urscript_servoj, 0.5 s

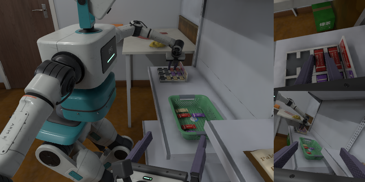R joints -18 65 28 94 -29 81 -96, 399 -338 250, 30 95 -7, 92 -27 27, 128. L joints 89 73 -109 79 -119 82 112, 417 670 27, -9 54 -83, 99 16 -1, 32. Torso joints 205. Base. Camera 364 -694 589, -14 86 -50, 99 16 -1
servoj([-0.3171, 1.1397, 0.4885, 1.6460, -0.5001, 1.4069, -1.6712]) # right
rq_move(0) # right
servoj([1.5506, 1.2801, -1.8949, 1.3726, -2.0768, 1.4242, 1.9487]) # left
rq_move(191) # left
set_torso([0.205])
set_base([0.000, 0.000, 0.0000])

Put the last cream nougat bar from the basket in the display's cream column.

servoj([1.6038, 1.3125, -1.8634, 1.4575, -2.0914, 1.5070, 1.9297]) # left
set_base([0.000, 0.000, 0.0004])
